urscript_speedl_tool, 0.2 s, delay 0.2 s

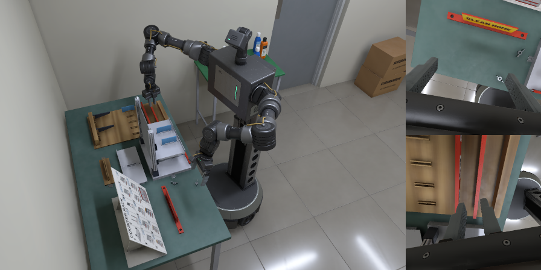R -295 1414 1661, -1 100 1, 76 0 65, 24. L 12 1320 1003, -25 95 -19, -41 7 91, 110. Base. Camera 2428, 2 72 70, 100 -3 0

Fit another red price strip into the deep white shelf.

speedl(in_tool([0.052, 0.030, 0.147, -0.02, 0.01, 0.59]), a=5) # right
rq_move(200) # right
speedl(in_tool([0.000, 0.000, 0.000, 0.00, 0.00, 0.00]), a=5) # left
rq_move(0) # left
set_base([0.000, 0.000, 0.00])
